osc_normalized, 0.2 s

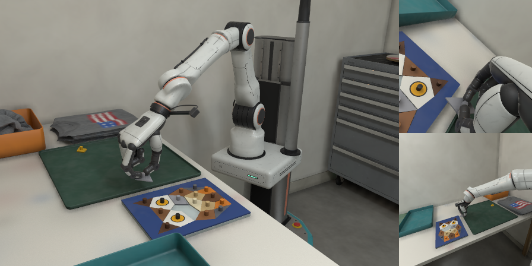R 723 20 55, 5 -1 -100, 98 -20 5, 0, tips 25 51 154, 26 80 157, 9 63 92, -15 60 82, -31 59 74. Base. Camera 1448 772 575, -75 -56 -35, -60 80 1

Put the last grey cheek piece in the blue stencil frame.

[0.031, 0.231, -0.005, -0.006, -0.008, -0.205, 1.00, 0.000, 0.000, 0.000, 0.000, 0.000, 0.000, 0.000, 0.000, 0.000, 0.000, 0.000, 0.000, 0.000, 0.000, 0.000, 0.000, 0.000, 0.000]
